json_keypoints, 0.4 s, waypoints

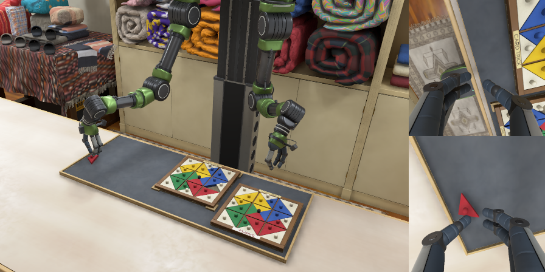R 610 -380 968, 3 7 -100, 18 98 8, 20, tips 0 -19 146, 12 18 147, -12 17 146. L 351 371 997, 0 0 -100, 93 -36 0, 20, tips 0 19 145, 12 -18 146, -12 -18 146. Base. Camera 1616 678 1809, -79 -40 -48, -46 89 3
{"right": {"points": [606.7, -388.2, 1088.1, 606.6, -399.1, 966.9, 613.8, -360.2, 969.9], "thumb": [0.0, -19.0, 145.6], "index": [11.5, 18.0, 146.9], "middle": [-11.5, 17.5, 146.4]}, "left": {"points": [350.9, 370.3, 1116.7, 369.9, 363.6, 996.7, 332.2, 378.0, 996.7], "thumb": [0.0, 19.4, 145.3], "index": [11.5, -18.2, 146.3], "middle": [-11.5, -17.9, 146.4]}, "base": [0.0, 0.0, 0.000]}

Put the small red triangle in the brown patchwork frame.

{"right": {"points": [607.6, -402.0, 1074.0, 606.9, -422.3, 954.1, 609.7, -382.9, 953.9], "thumb": [0.0, -19.5, 145.7], "index": [11.5, 17.7, 146.8], "middle": [-11.5, 17.0, 146.3]}, "left": {"points": [350.9, 370.2, 1116.7, 369.8, 363.5, 996.7, 332.3, 377.9, 996.7], "thumb": [0.0, 19.3, 145.3], "index": [11.5, -18.3, 146.2], "middle": [-11.5, -17.2, 146.3]}, "base": [0.2, 0.0, 0.000]}
